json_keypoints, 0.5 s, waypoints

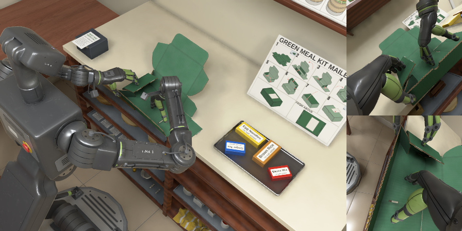R 466 -116 881, -7 -22 -97, 32 92 -23, 96, tips 15 -12 123, 21 106 124, 3 109 124, -13 107 121, -28 104 102. L 441 53 924, 45 -21 -87, -79 34 -50, 77, tips 15 1 124, 21 -91 126, 4 -92 125, -13 -92 122, -27 -91 108. Base. Camera -288 -831 2084, 50 42 -76, 68 -73 5
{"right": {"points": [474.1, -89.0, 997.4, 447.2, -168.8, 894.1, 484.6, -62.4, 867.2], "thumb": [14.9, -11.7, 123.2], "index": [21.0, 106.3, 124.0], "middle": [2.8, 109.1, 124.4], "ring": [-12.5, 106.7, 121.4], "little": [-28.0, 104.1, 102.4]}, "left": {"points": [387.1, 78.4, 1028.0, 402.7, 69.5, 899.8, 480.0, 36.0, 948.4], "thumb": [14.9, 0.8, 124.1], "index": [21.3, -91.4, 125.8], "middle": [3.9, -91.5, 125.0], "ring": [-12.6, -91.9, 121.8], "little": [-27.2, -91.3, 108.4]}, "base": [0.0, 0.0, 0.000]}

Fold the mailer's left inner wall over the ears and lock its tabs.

{"right": {"points": [473.8, -86.8, 989.4, 445.0, -169.3, 888.8, 480.8, -63.2, 858.4], "thumb": [15.1, -11.4, 122.9], "index": [21.0, 106.2, 124.1], "middle": [8.0, 109.6, 125.9], "ring": [-12.6, 106.4, 122.1], "little": [-27.9, 103.7, 102.5]}, "left": {"points": [389.5, 77.9, 1026.8, 411.8, 66.5, 902.7, 475.7, 38.8, 942.8], "thumb": [14.9, -11.8, 125.2], "index": [20.2, -90.7, 125.1], "middle": [4.0, -91.9, 125.0], "ring": [-12.5, -92.1, 121.8], "little": [-27.5, -92.5, 107.7]}, "base": [0.0, -0.1, 0.000]}
